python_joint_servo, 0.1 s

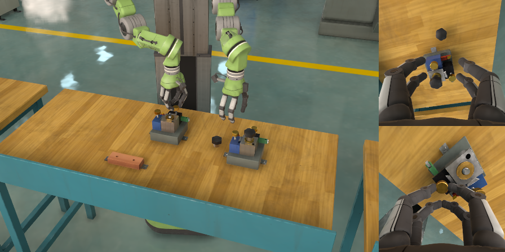R joints -38 -45 80 65 137 124 -133, 330 -4 114, 0 0 -100, 60 -80 0, 18, tips 18 -16 146, 18 18 146, -18 4 141, -18 -5 141. L joints 5 -25 86 46 50 -134 16, 476 232 175, 0 0 -100, -88 48 0, 64, tips 19 40 147, 18 -40 147, -18 -40 147, -18 40 147. Torso joints 847. Base. Camera 1732 171 991, -82 -7 -57, -7 100 -2
right.servo_j([-0.661, -0.787, 1.402, 1.129, 2.385, 2.170, -2.316])
right.gripper.move(0.018)
right.move_thumb(0.018, -0.016, 0.146)
right.move_index(0.018, 0.018, 0.146)
right.move_middle(-0.018, 0.004, 0.141)
right.move_ring(-0.018, -0.005, 0.141)
left.servo_j([0.087, -0.443, 1.493, 0.795, 0.864, -2.333, 0.274])
left.gripper.move(0.064)
left.move_thumb(0.019, 0.040, 0.147)
left.move_index(0.018, -0.040, 0.147)
left.move_middle(-0.018, -0.040, 0.147)
left.move_ring(-0.018, 0.040, 0.147)
torso.move(0.847)
base.move(0.000, 0.000, 0.000)

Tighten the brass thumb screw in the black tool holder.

right.servo_j([-0.674, -0.762, 1.365, 1.157, 2.368, 2.197, -2.090])
right.gripper.move(0.003)
right.move_thumb(0.018, 0.018, 0.126)
right.move_index(0.018, -0.029, 0.114)
right.move_middle(-0.018, -0.027, 0.118)
right.move_ring(-0.018, 0.027, 0.118)
left.servo_j([0.087, -0.445, 1.494, 0.796, 0.864, -2.333, 0.275])
